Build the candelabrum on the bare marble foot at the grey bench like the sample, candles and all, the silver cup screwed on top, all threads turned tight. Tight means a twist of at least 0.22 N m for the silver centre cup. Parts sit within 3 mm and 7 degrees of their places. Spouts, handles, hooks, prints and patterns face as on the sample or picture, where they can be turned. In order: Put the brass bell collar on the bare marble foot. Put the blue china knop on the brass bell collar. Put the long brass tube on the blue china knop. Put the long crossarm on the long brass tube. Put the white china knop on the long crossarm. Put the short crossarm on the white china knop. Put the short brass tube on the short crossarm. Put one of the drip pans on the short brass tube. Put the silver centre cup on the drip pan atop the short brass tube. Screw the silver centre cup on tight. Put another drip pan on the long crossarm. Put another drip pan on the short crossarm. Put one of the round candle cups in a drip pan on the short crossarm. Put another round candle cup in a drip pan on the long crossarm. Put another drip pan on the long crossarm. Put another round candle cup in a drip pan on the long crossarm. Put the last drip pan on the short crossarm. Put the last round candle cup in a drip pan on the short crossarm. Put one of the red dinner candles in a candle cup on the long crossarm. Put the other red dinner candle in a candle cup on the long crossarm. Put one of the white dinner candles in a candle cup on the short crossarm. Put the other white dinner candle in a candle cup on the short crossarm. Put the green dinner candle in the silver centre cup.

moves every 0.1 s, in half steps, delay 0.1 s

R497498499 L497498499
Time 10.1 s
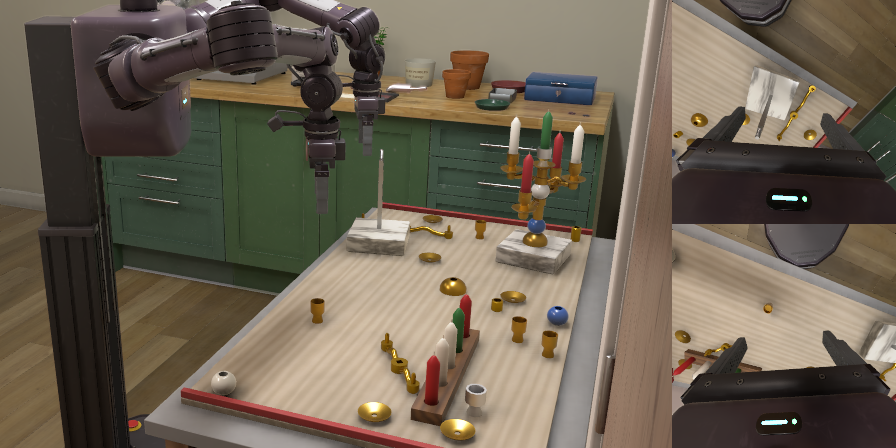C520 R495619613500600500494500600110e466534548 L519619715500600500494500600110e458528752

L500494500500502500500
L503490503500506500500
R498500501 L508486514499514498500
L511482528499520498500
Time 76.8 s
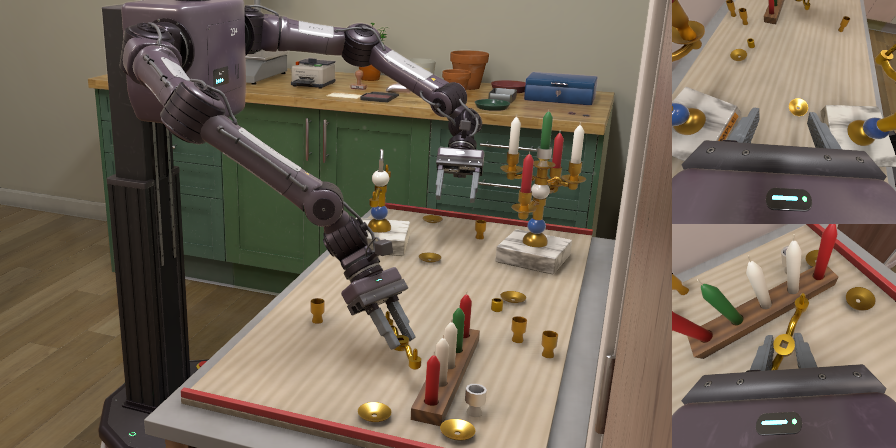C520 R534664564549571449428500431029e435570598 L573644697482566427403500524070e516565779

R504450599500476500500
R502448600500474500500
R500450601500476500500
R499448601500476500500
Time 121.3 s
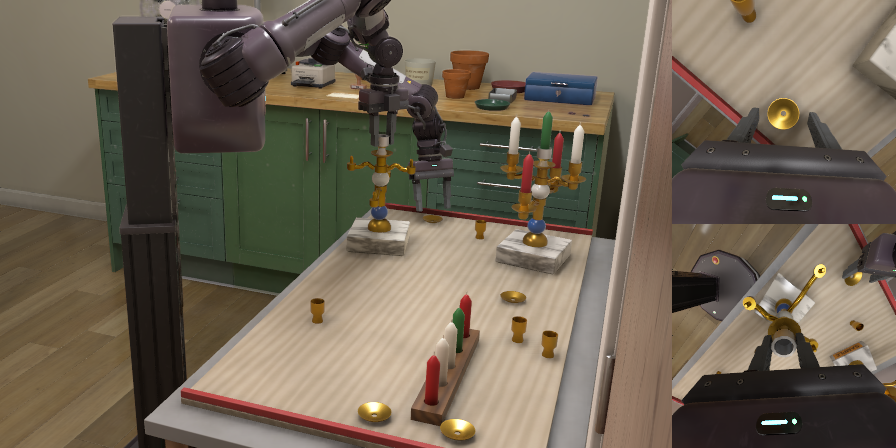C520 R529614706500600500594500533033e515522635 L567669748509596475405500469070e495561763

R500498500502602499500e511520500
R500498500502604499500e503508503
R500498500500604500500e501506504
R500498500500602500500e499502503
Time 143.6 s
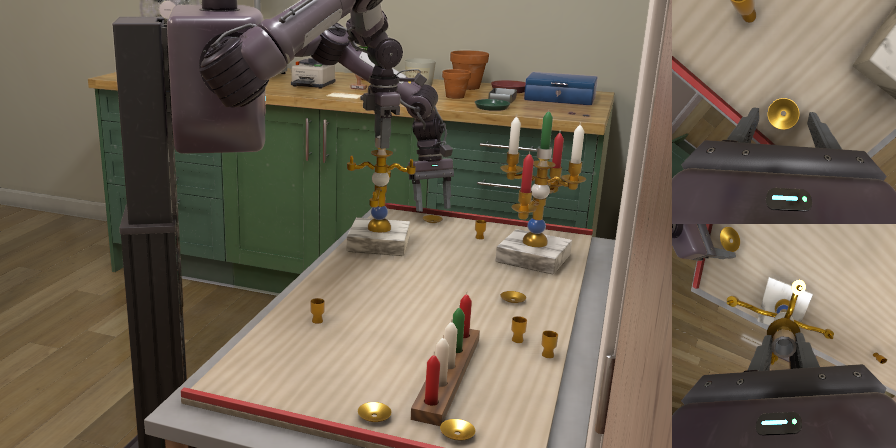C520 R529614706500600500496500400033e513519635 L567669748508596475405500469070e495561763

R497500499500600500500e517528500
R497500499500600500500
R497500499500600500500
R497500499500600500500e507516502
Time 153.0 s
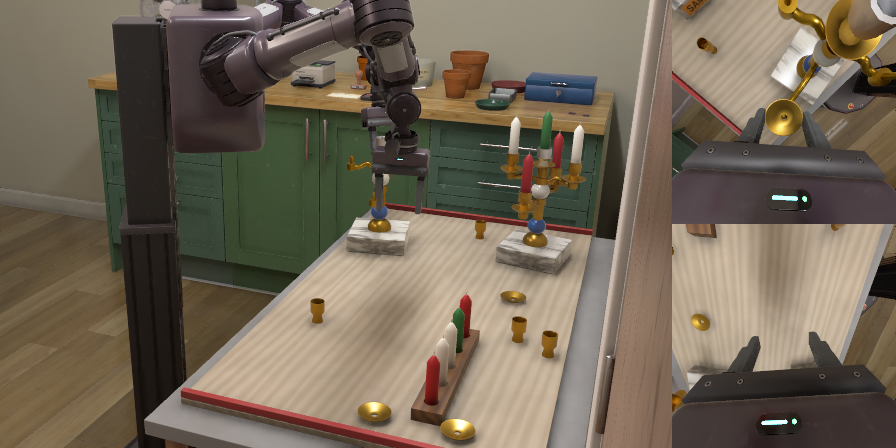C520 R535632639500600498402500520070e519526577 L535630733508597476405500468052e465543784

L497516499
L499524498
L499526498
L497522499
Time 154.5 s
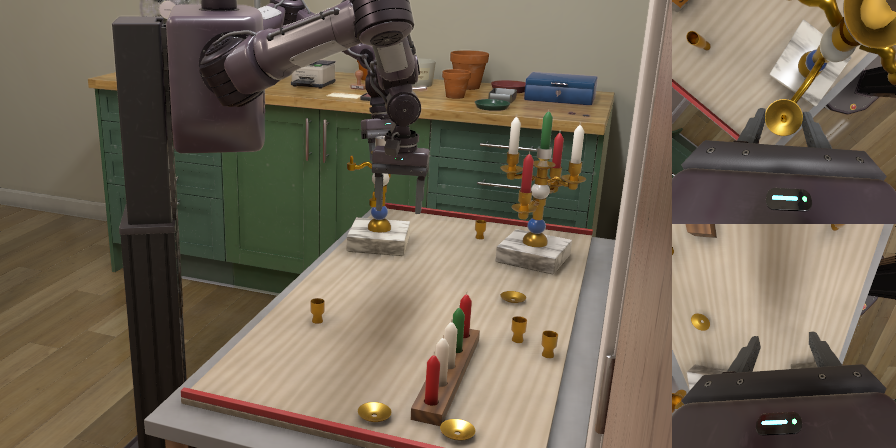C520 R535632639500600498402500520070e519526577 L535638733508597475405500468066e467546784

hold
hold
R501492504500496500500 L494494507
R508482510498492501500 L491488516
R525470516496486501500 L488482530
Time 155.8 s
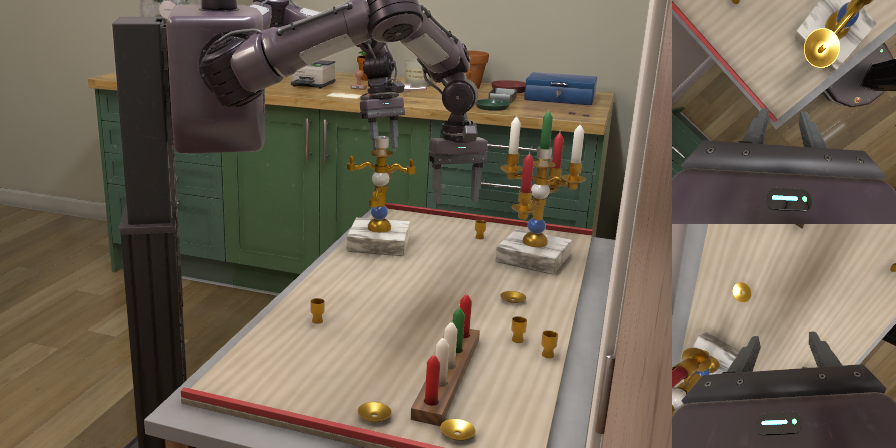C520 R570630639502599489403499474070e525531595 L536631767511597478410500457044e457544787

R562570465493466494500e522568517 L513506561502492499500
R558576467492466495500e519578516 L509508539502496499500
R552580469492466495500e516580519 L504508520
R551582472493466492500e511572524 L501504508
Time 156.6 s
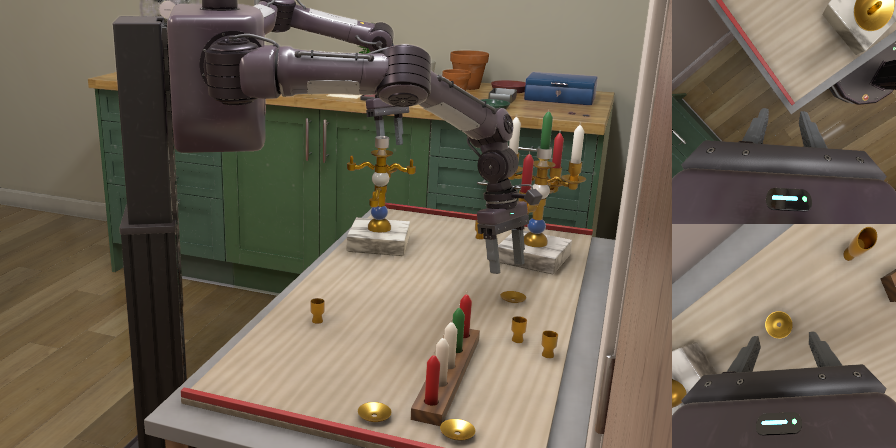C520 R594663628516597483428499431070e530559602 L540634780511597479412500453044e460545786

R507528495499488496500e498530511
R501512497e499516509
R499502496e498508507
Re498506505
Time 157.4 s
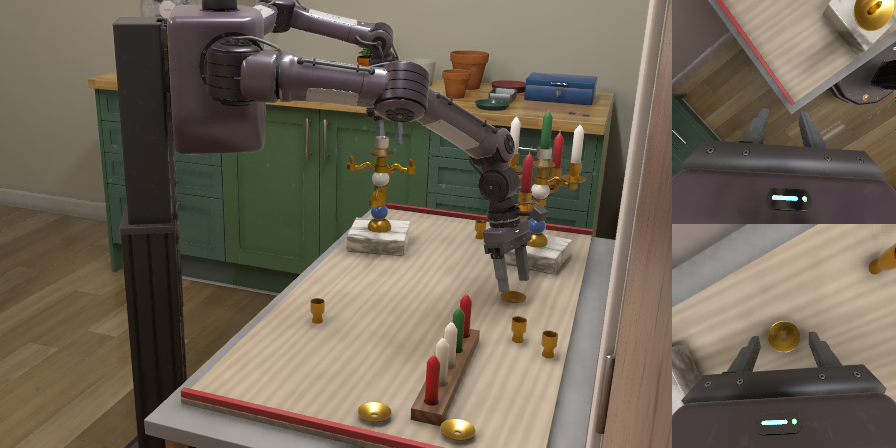C520 R597669627519597483433500425070e530563603 L540633780511597479412500453044e460545786

R497524499
R497530499
R497526499
R497516497
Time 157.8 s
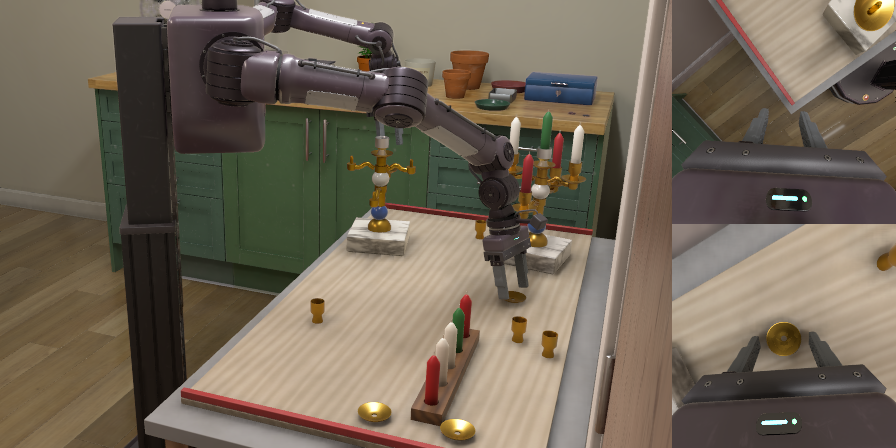C520 R597675628519597483433500425070e530568605 L540633780511597479412500453044e460545786

R499506496
hold
hold
R497498499500500500475
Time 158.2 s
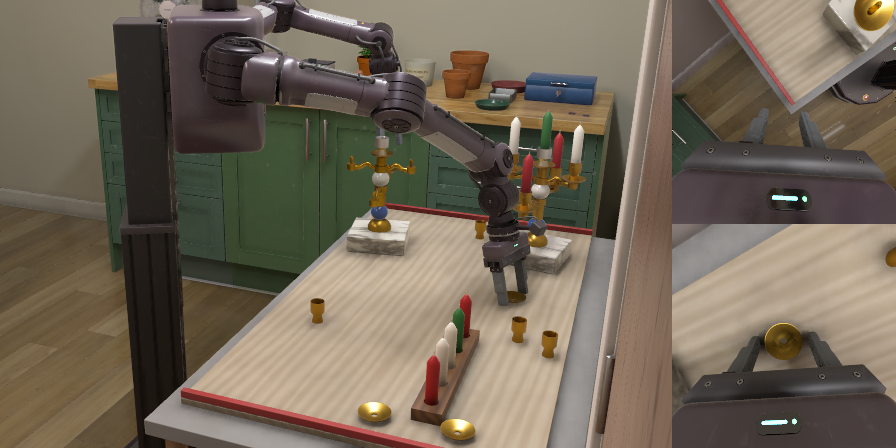C520 R597676627519597483433500426070e529569606 L540633780511597479412500453044e460545786

hold
hold
hold
hold
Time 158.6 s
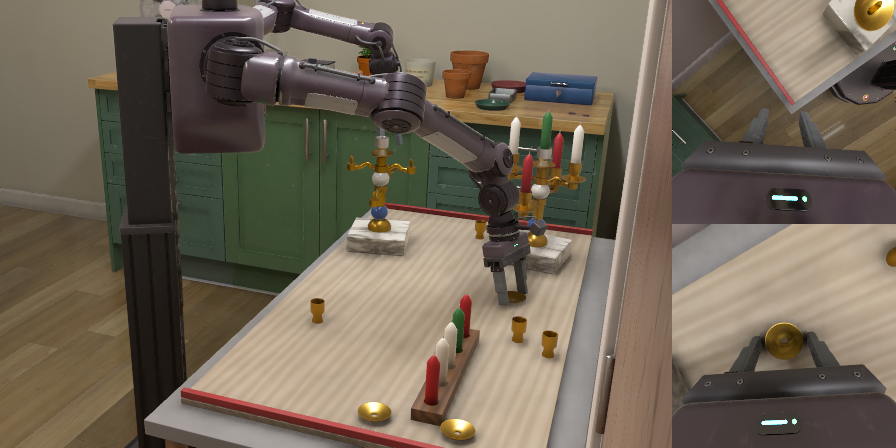C520 R597676628519597483433500426054e529569606 L540633780511597479412500453044e460545786

hold
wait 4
R496496495
hold
hold
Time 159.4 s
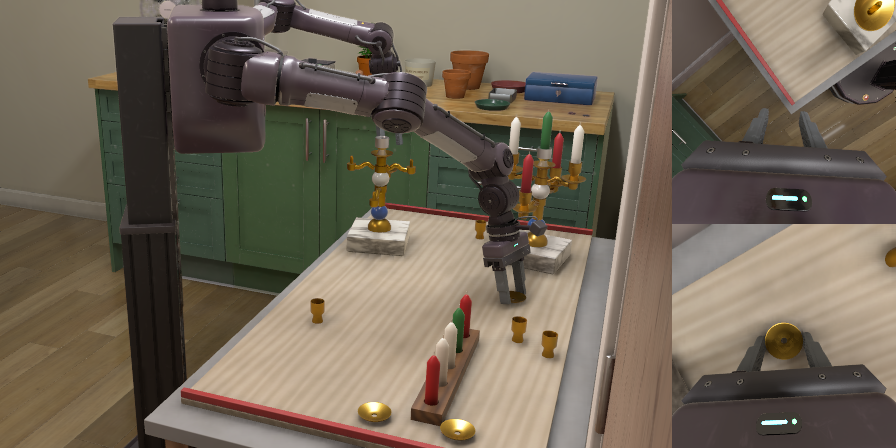C520 R597676627519597483433500426053e529568606 L540633780511597479412500453044e460545786

hold
R495488498
R494474500500498500500
R488452509500492500500
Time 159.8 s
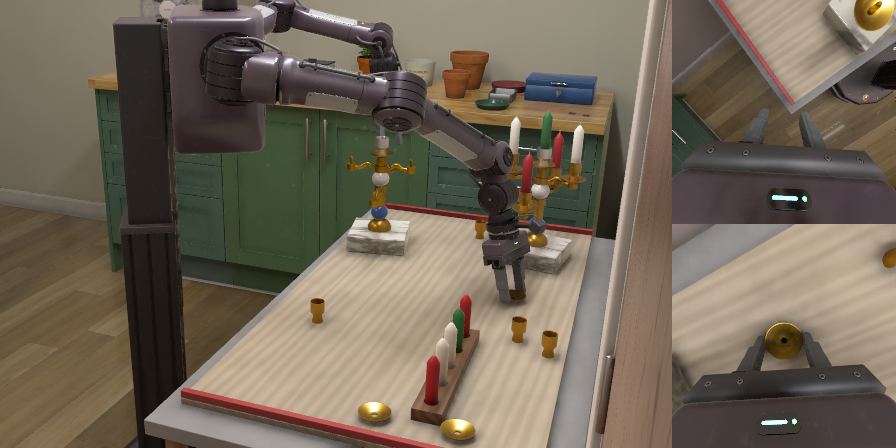C520 R596673628519597483434500425053e530566604 L540633780511597479412500453044e460545786

R480436521500484500500
R471424535500476500500
R461420548500468500500
R457418555500466500500
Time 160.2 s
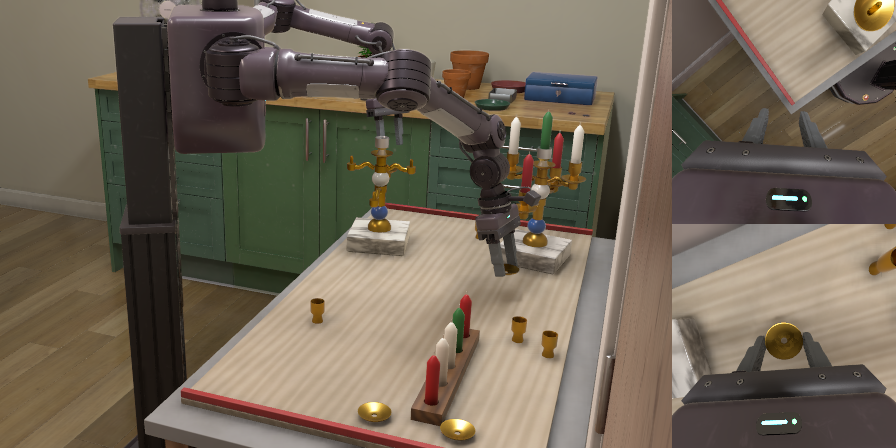C520 R591658635522597487448500414053e530554598 L540633780511597479412500453044e460545786

R456422558501466502500
R457424560501466502500
R457428560500466500500e494452513
R456430564500466500500e493452520
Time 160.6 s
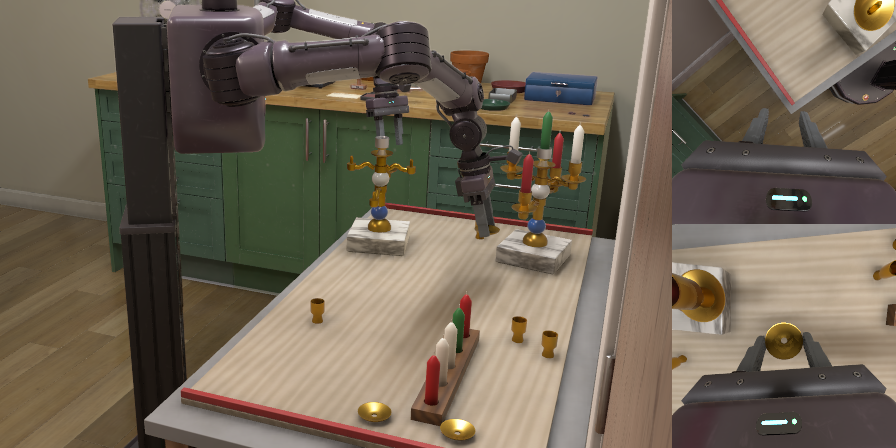C520 R580640651525597493475500403053e529542597 L540633780511597479412500453044e460545786

R453432567500466500500e492458524
R452434570500466500500
R453438572501466502500
R451444573501466502500
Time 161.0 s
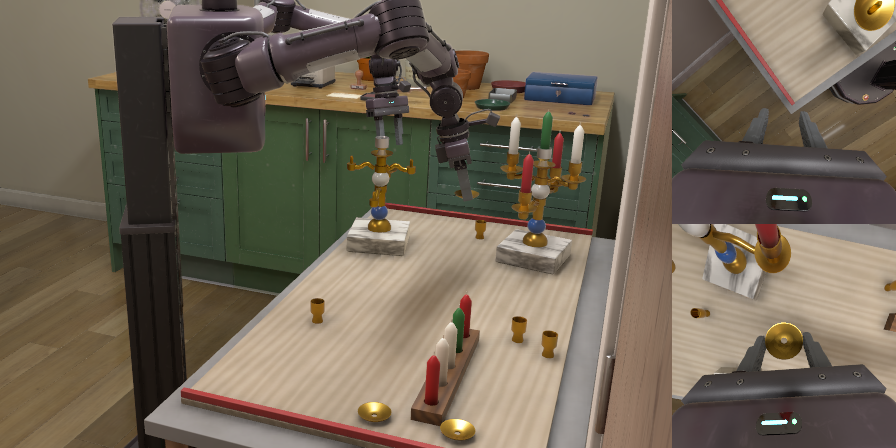C520 R572627665526597499498500400053e527533602 L540633780511597479412500453044e460545786

R448450576500466500500
R447456579500466500500
R444462582500466500500
R442470583500466500500e487482554
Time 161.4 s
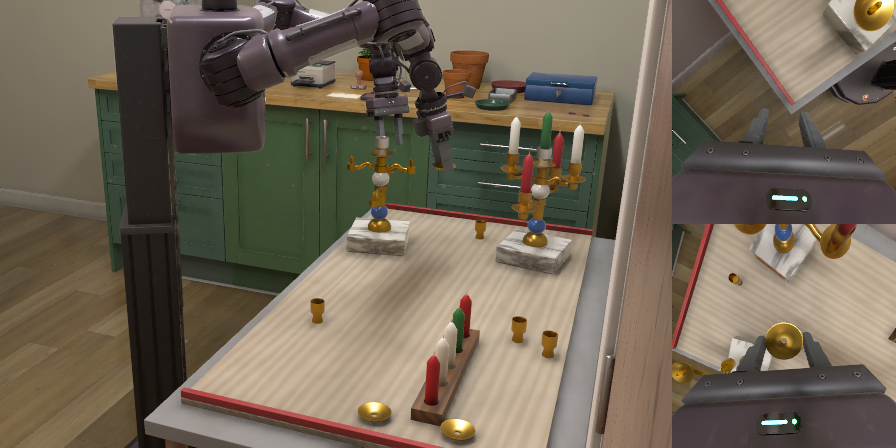C520 R559617686525597507528499404053e525527611 L540633780511597479412500453044e460545786

R441482581501468502500e486486557
R449494573503470501500
R456506562502476499500
R468512540500486500500
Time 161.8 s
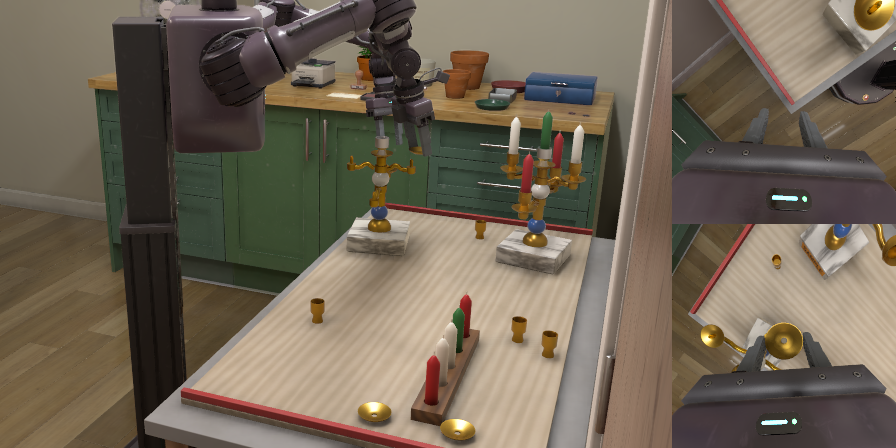C520 R549616700523597511545500411053e522526622 L540633780511597479412500453044e460545786

R482512520
R491506505502500499500
hold
hold
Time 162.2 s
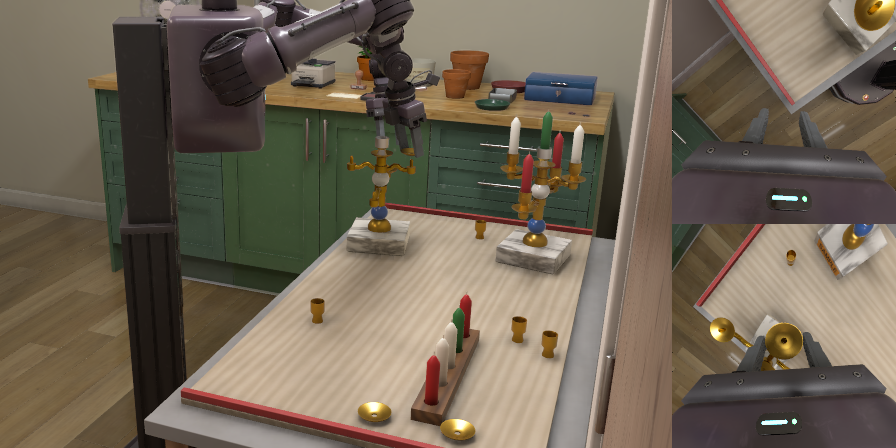C520 R547618703523597512547500412053e522527624 L540633780511597479412500453044e460545786

hold
R499508496
R499518498
R499524498
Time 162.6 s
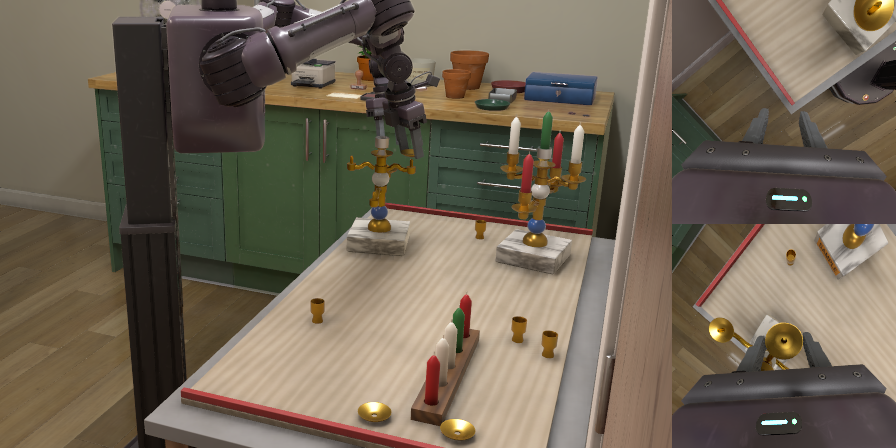C520 R547620703523597512547500412053e522528625 L540633780511597479412500453044e460545786

R499524496
R499520496
R497516497
R497508497
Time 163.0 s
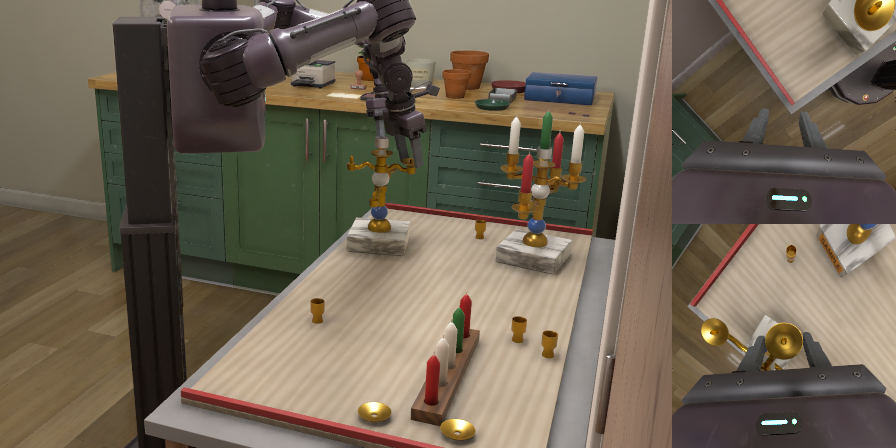C520 R547625703523597512547500412053e523531625 L540633780511597479412500453044e460545786

hold
hold
R499498498500500500514
hold
hold
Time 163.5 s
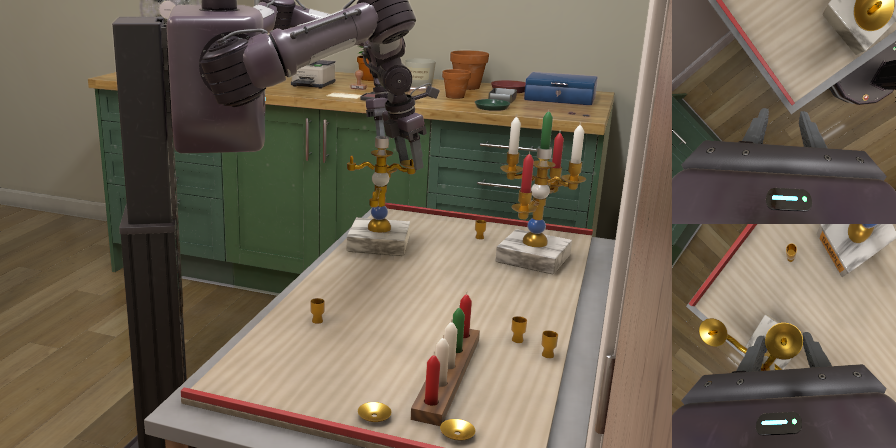C520 R547625703523597512547500412053e523531625 L540633780511597479412500453044e460545786

R497498497
hold
hold
hold
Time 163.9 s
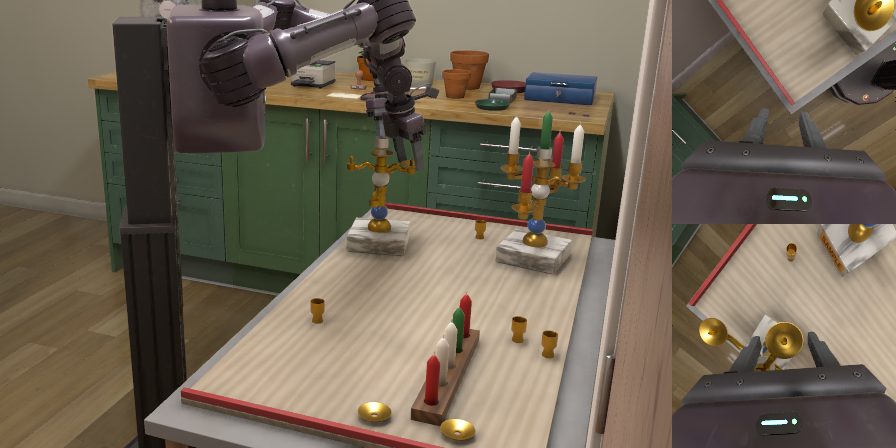C520 R547625703523597512547500412067e523531625 L540633780511597479412500453044e460545786

hold
R497488497
R496476495
R496464489
R496460480500500500477
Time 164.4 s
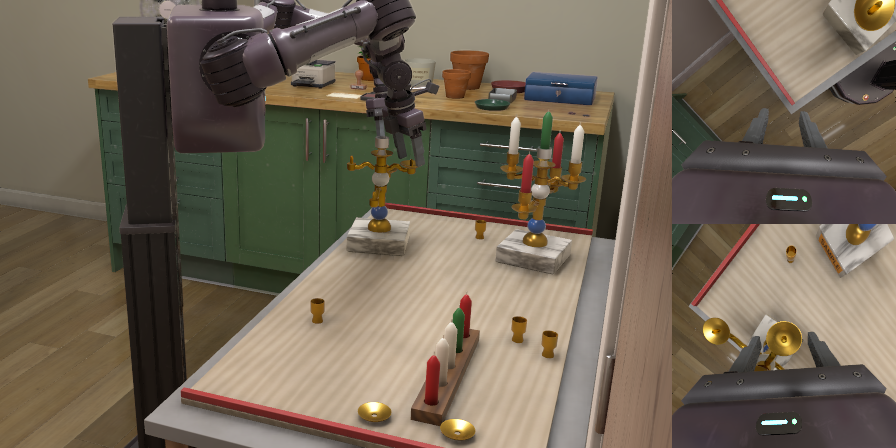C520 R547621702523597512547500412067e523529624 L540633780511597479412500453044e460545786

R509468458501498497500
R525482437504494494500
R541500424508486488500
R550514418512480482500e507502403
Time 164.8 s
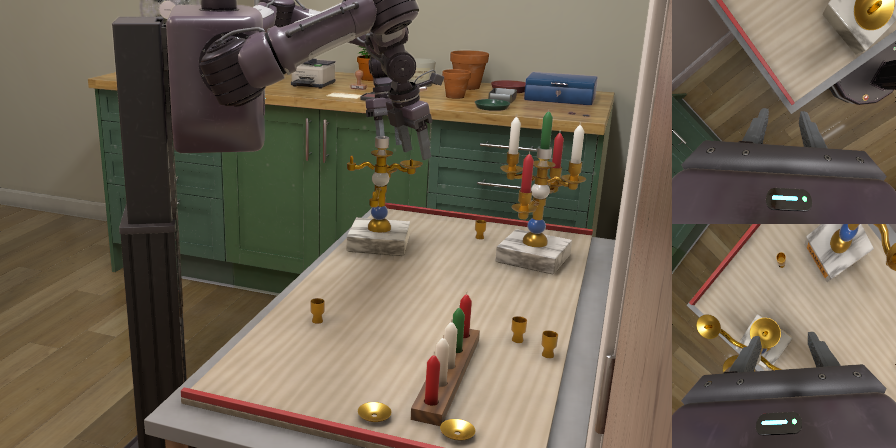C520 R552617690527595516552500415053e524526609 L540633780511597479412500453044e460545786

R554526423514480480500
R556534429515480479500
R556542433515482479500
R556544435518484480500
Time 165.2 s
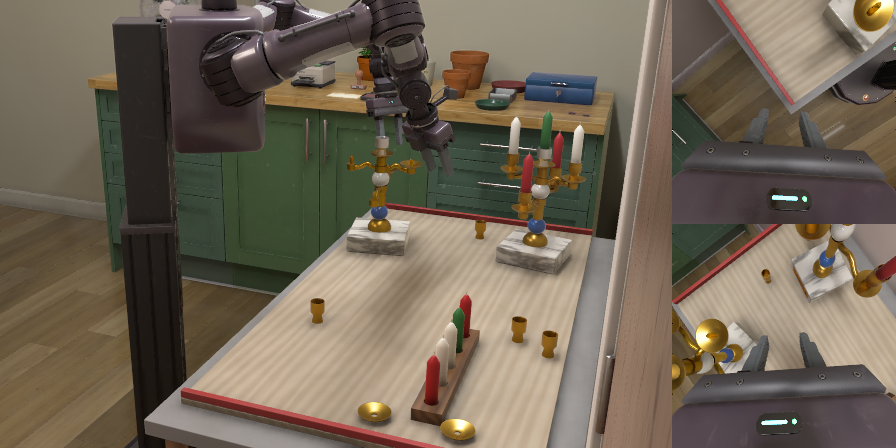C520 R565624675538587531564500423044e524531587 L540633780511597479412500453044e460545786

R555548436518484480500
R553548437518486480500e484572414
R545548444517490483500e481582424
R536544454514492486500e481568445
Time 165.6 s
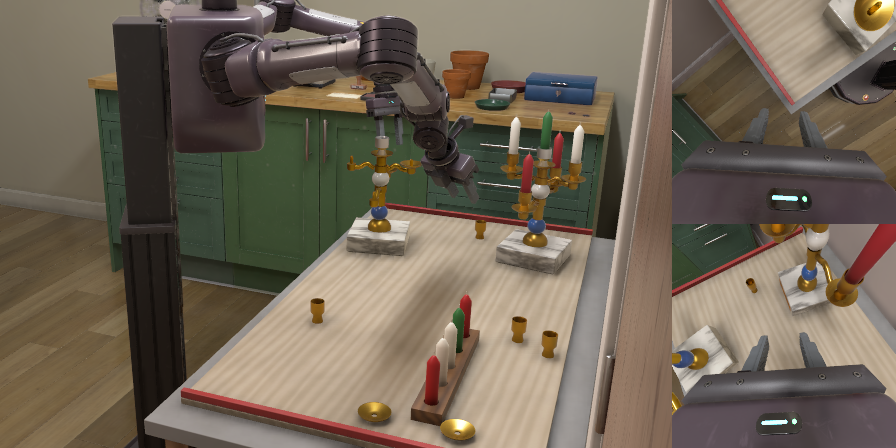C520 R576635661545576546571500430044e520545568 L540633780511597479412500453044e460545786

R520532473510494492500e489548472
R508522488505498496500e496530489 L497498499500498500500
R500510496
hold
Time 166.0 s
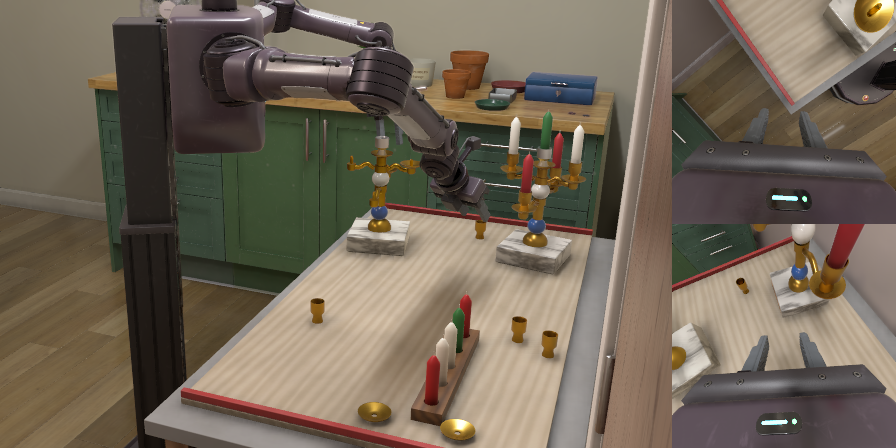C520 R579641658547572550573500432044e518552563 L540633780511597479412500452044e460545786

R499498498
hold
B500499500
B496492500
B489480500
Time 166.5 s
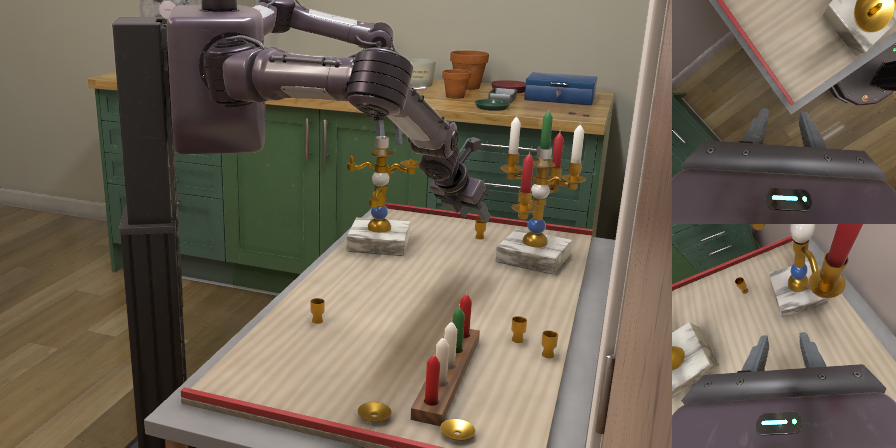C520 R579641657547573550573500432044e518552562 L540634779511597479412500452044e459545785

B481467500
B476457500
B474453500
R497498497502498499500 B475455500
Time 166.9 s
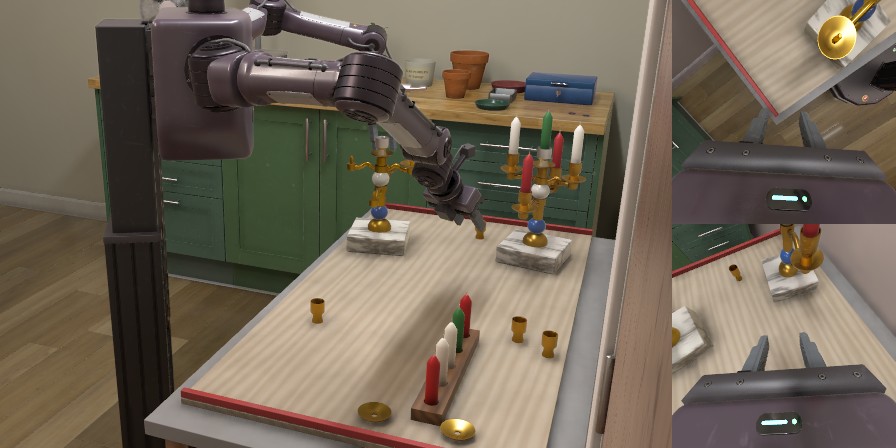C520 R572641637547572551573500432044e510552543 L532633759512597479412500452044e452545767

B478461500
B484472500
L501504508 B492486500
hold
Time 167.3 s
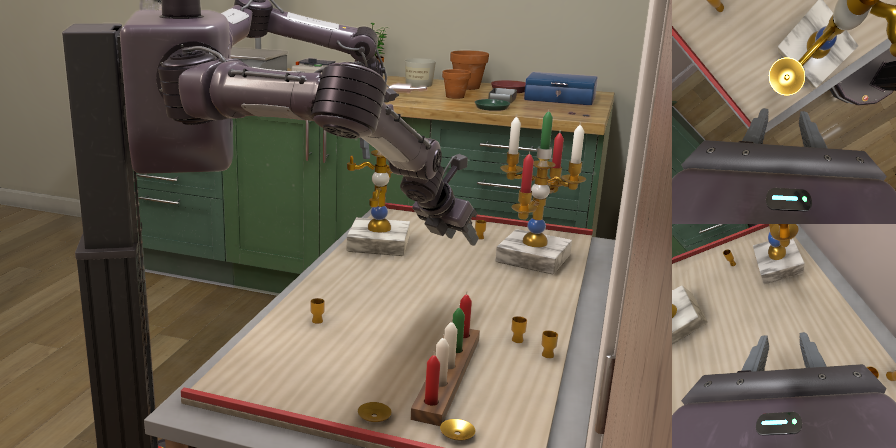C520 R567641623547572552574501432044e506552529 L527633745511597480412500452044e448545752

hold
hold
hold
hold
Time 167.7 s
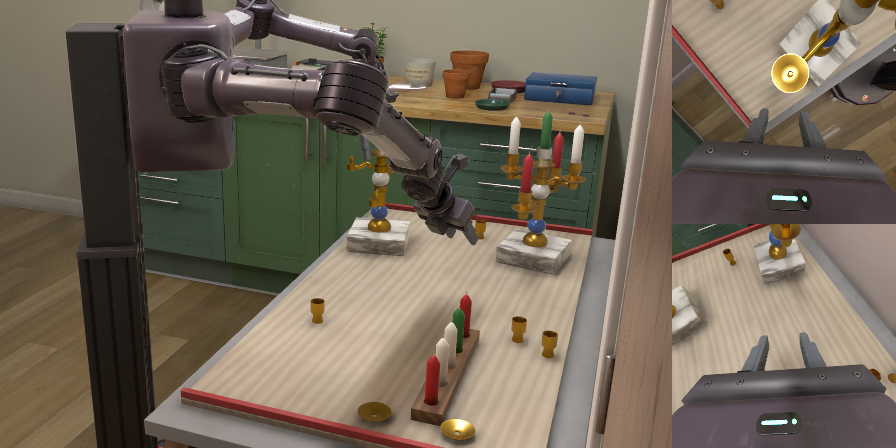C520 R568641625547572551574500432044e506552530 L528634748511597479412500452044e448545753

hold
hold
hold
hold
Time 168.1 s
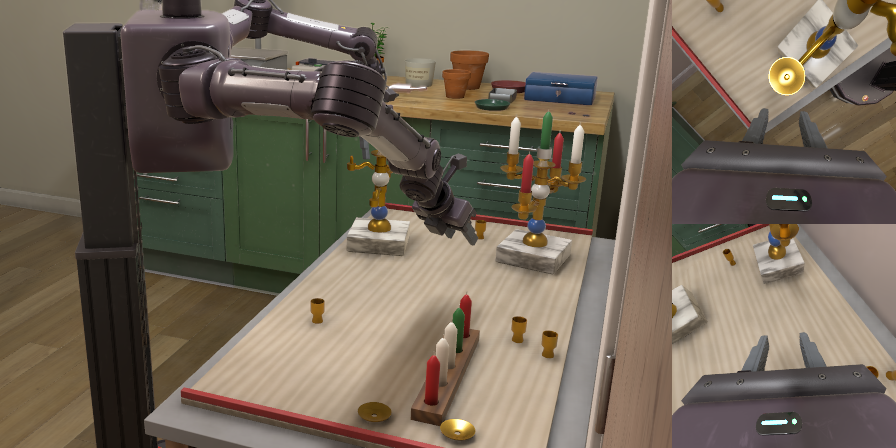C520 R567641624547572551574500432044e506552529 L528633747511597479412500452044e448545753

R497498497 L496498501
R493496488 L491496505503500501500
R492496473 L484500515505498502500
R499500453e476514466 L472518522510498505500
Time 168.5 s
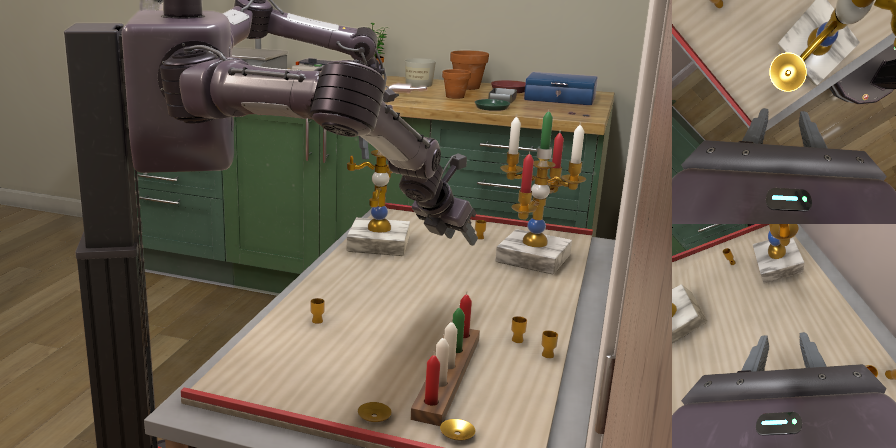C520 R567641621547572551574500432044e504552527 L526634749510598482413500451044e447545753

R513504433500498500500e469520458 L462538523516498509500
R539512423e478516472 L462556513519502510500
R560518423502496499500e492508490 L468562502516504509500e513524499
R572524425 L480552499511504506500
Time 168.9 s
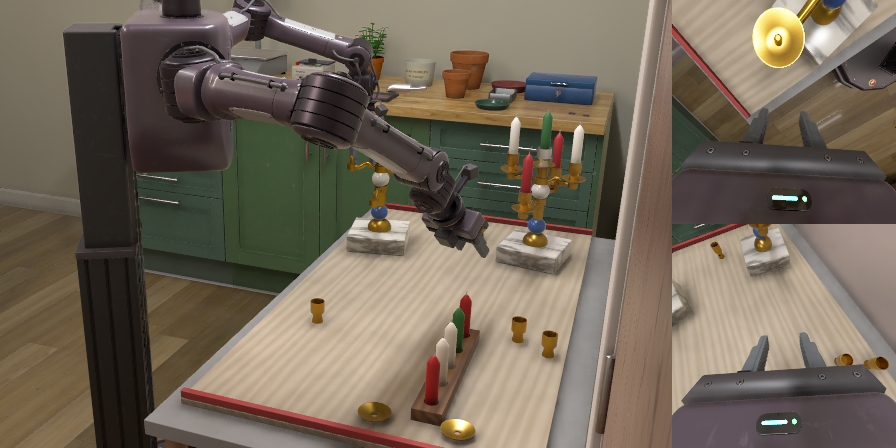C520 R574643606546572552575500434044e499555520 L519645752504600493412500452044e447548754

R573528429499498498500 L491532499508502503500
R569530430 L497512499
R566530427
R559532421502500499500 L497498499500500500500
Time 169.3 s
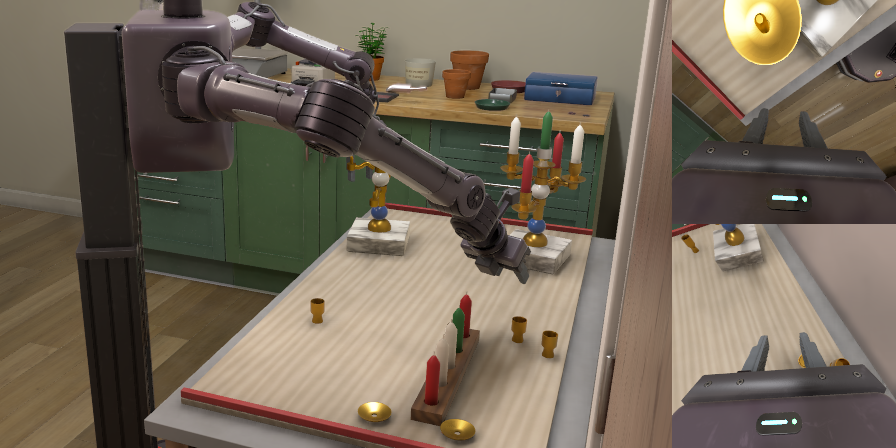C520 R590650590546572553576500434044e501559523 L518650752502600496412500453044e448550753

R553534421
R544536425501502497500
R531534436501504497500 L497498499
R518528457
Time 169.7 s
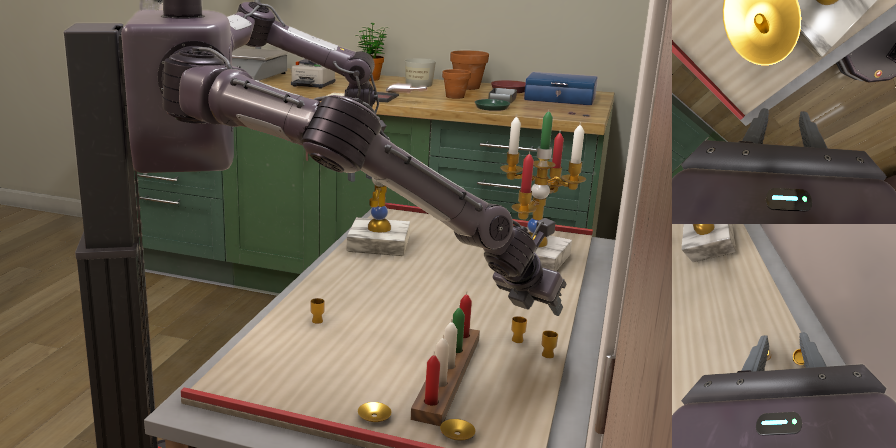C520 R600658574547571553575500434044e503566527 L518650752502600496412500453044e448550753

R507518478
R501508491
R499500496
hold
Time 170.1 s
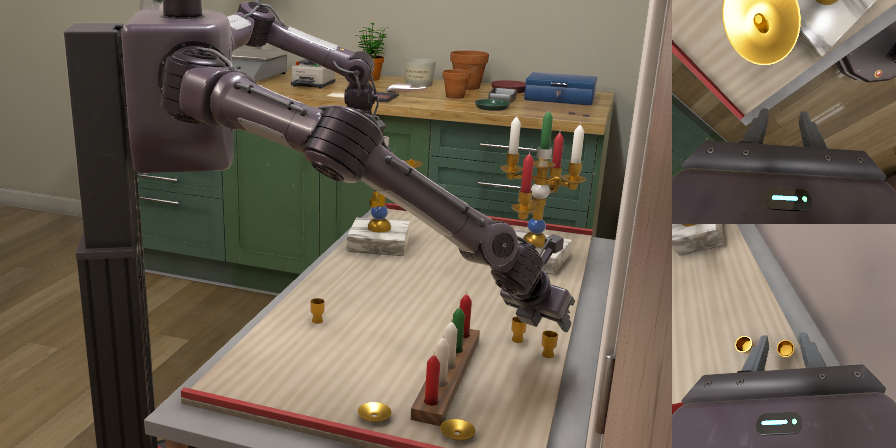C520 R602661571547570553575500433044e504568528 L518649752502600496412500453044e448550753

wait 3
R498498501
hold
R500498500
hold
R498498501
hold
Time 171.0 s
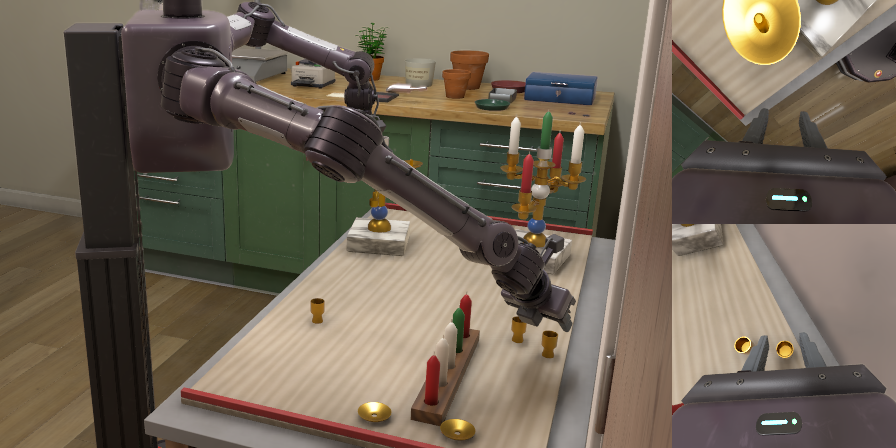C520 R602661571547570553575500433044e504568528 L518649752502600496412500453044e448550753

R496502500
R497510499
R497522499
R496534500
R497534499
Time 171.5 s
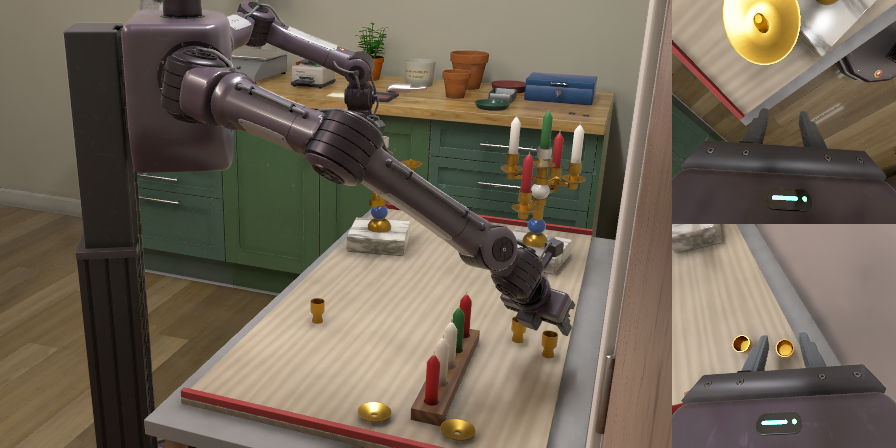C520 R602665571547570553575500433044e504572530 L518649752502600496412500453044e448550753

R497526499
R496514500
hold
hold
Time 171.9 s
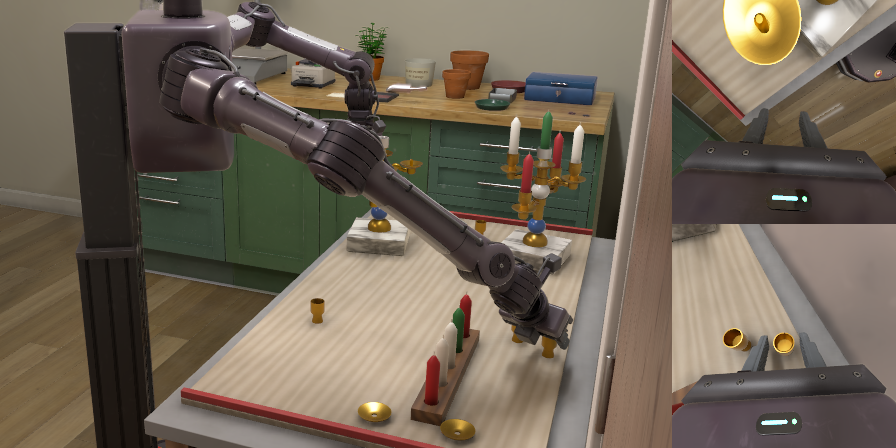C520 R602670571547570553575500433044e505575532 L518650752502600496412500453044e448550753

R499496498500500500475
hold
R497498499
hold
hold
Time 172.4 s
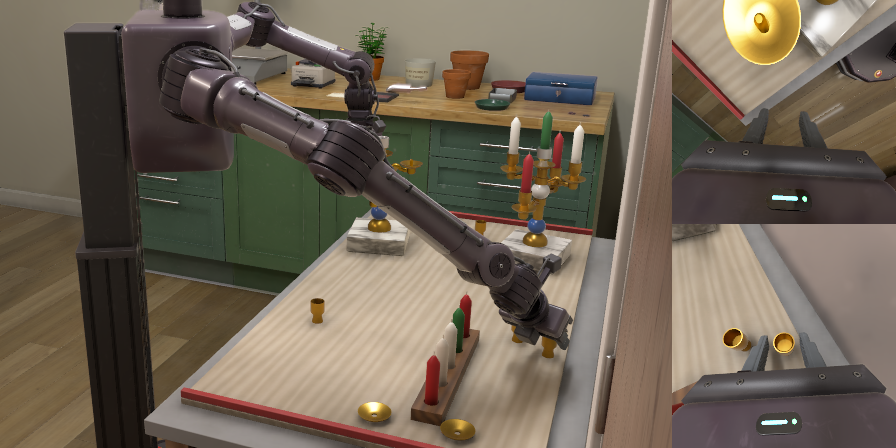C520 R602670571547571553575500433044e505575532 L518649752502600496412500453044e448550753

hold
hold
hold
hold
hold
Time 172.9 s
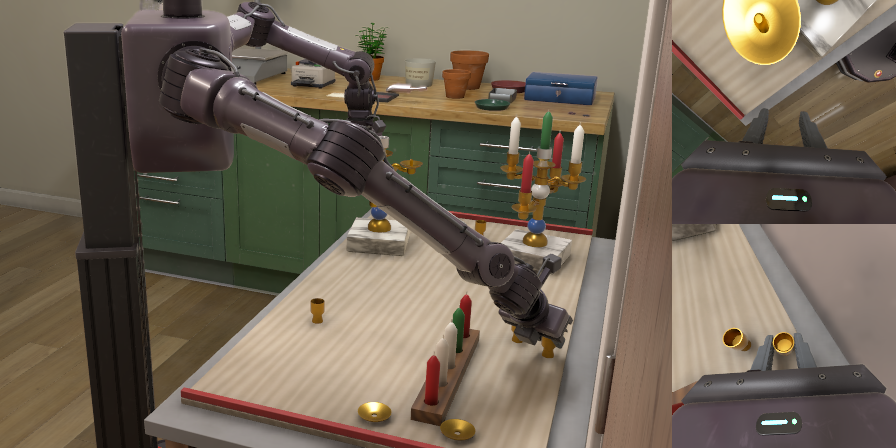C520 R602670571547571553575500433028e505575532 L518649752502600496412500453044e448550753

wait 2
R498488501 L493488498
R497474503 L488476496
R491454516500498500500 L476462482
R484440532500496500500 L460456464
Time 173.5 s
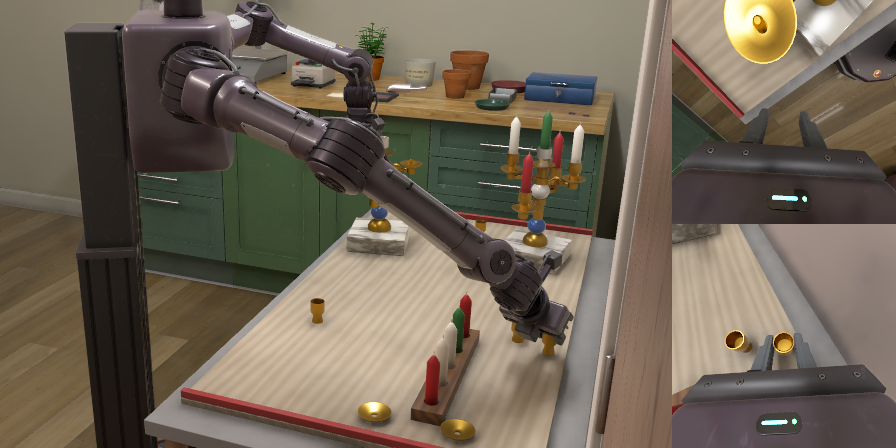C520 R602667572547571553575500433028e504571530 L517646751502600496412500453044e444549754

R476436554500494500500 L446460444
R471440574e505456496 L439468427
R468444583500496500500 L438482419
R464446585500494500500 L441494414
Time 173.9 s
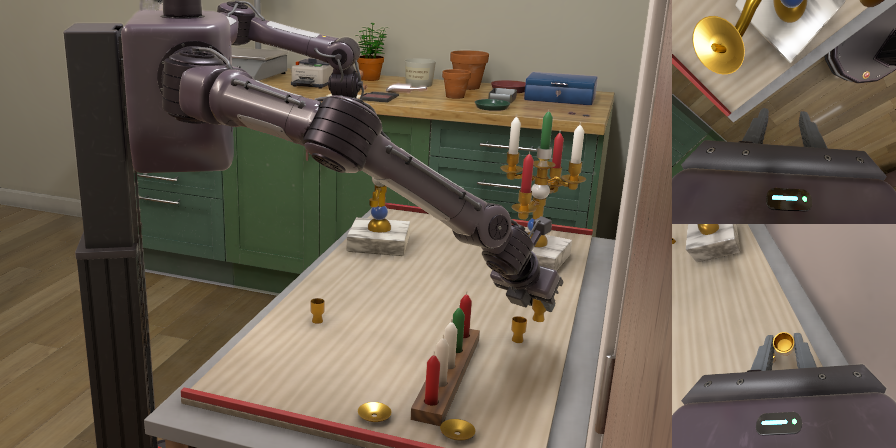C520 R597654585545571554577500436028e504561527 L505638738503600497412501453044e432551757

R462448585500494500500 L446504410496504500500
R462448584500494500500 L451510407493508498500
R460446584500494500500 L455514406490508497500
R459448582500494500500 L459516404488510496500e500498500
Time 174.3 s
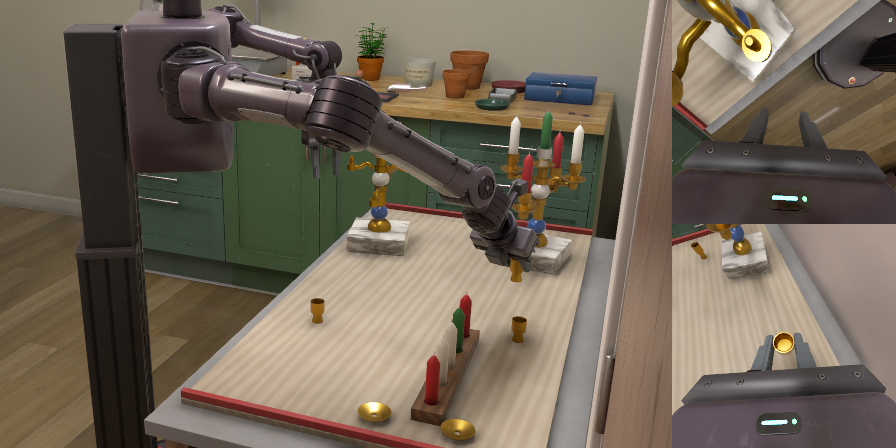C520 R588641607543571556580500440028e504555527 L492640716504600492410500457044e428553757

R459450582 L467520403487510494500
R460448584503496501500 L471522402487510494500
R460452584501496502500 L474522401485508495500
R460452584500496500500e518474536 L481520400484508493500
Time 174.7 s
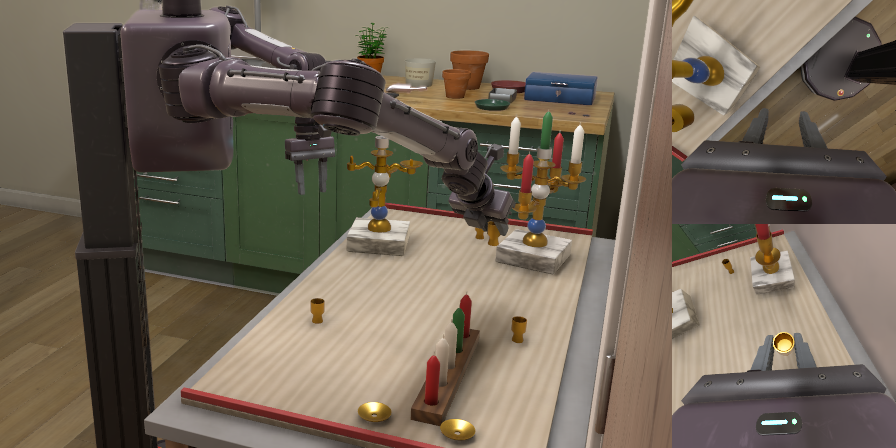C520 R579630625541571558582500442028e507550531 L486645694507598482407500464044e432553757

R459456587500496500500 L484520399484508493500
R459458587500496500500 L489520399484506493500
R459460589 L494518397483506494500
R459464589502498499500 L496518396483506494500
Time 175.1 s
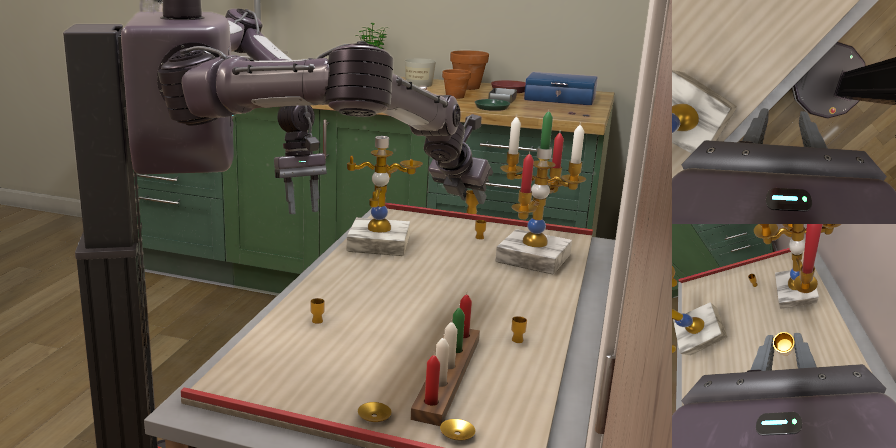C520 R572622643539571558583500444028e511546541 L483649675510596472405500468044e446555754

R458466591502496499500 L501516397483504494500
R460468591 L505514397480502493500
R460470591500498500500e516484575 L510512398478500493500e564528466
R458474591500498500500e514484580 L510510399480500493500
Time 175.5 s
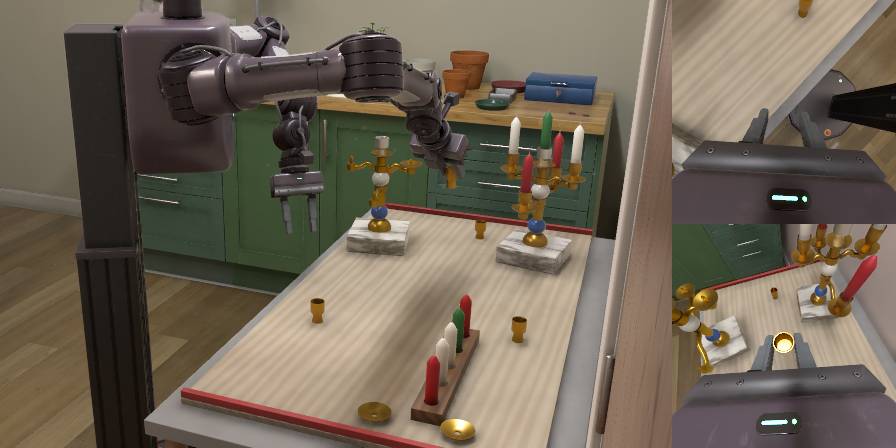C520 R564615663538571560584500446028e515543555 L484653652512590459405500470044e462561747

R460478595 L514510398479500491500
R460484595500498500500 L518508397477500492500
R460486595 L521506400477500492500
R461490592 L523508399477498492500
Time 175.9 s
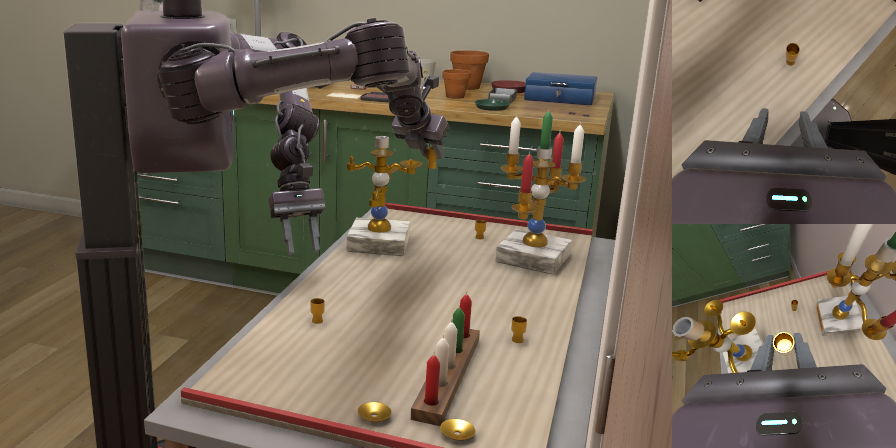C520 R555611685537571560585500447028e517541574 L487655630517582445404499470044e474571737

R465494582 L525508398477498492500e537550447
R471498569501498497500 L526508402480498493500e535546441
R479502547 L526512413489498494500e534540439
R488504524 L523518427e532532438
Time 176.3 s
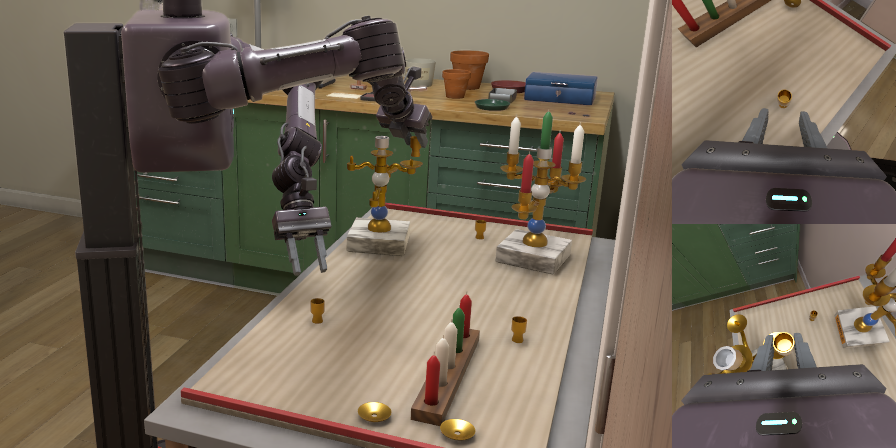C520 R549611703537571560585500448028e515543589 L491657608521571433405499469044e482581724

R495502508 L515520451
L508518476
L502512493
hold
